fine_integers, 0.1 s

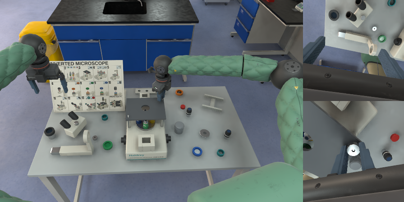R 781 97 170, 0 -1 -100, 80 -60 0, 23. L 669 585 339, 0 0 -100, 0 -100 0, 110. Camera -24 206 950, 71 -5 -71, -6 -100 2
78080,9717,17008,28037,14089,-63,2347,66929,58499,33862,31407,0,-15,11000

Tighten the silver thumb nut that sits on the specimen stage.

78079,9721,16965,30236,8395,-91,1323,66937,58499,33847,31414,3,-3,11000
